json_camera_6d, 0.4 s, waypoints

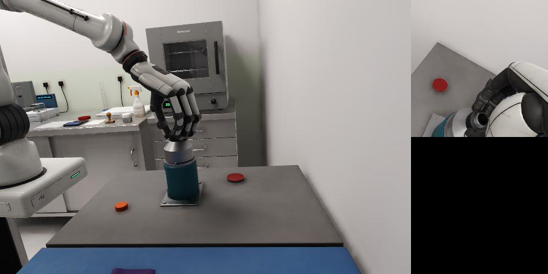R -79 -14 731, 8 95 30, 96 1 -28, 32, tips 23 41 176, 30 94 177, 6 95 178, -17 90 173, -39 94 155. Base. Camera 370, -8 -96 -28
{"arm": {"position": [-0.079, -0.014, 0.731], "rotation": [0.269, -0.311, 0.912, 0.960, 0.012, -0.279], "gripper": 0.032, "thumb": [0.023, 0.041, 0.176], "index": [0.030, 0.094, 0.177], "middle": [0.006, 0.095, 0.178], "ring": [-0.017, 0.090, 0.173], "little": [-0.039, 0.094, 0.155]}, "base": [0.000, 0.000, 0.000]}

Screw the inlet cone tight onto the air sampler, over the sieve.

{"arm": {"position": [-0.078, -0.012, 0.727], "rotation": [0.613, -0.273, 0.741, 0.787, 0.128, -0.604], "gripper": 0.018, "thumb": [0.021, 0.062, 0.170], "index": [0.029, 0.082, 0.174], "middle": [0.006, 0.087, 0.175], "ring": [-0.017, 0.090, 0.173], "little": [-0.039, 0.094, 0.155]}, "base": [0.000, 0.000, 0.000]}
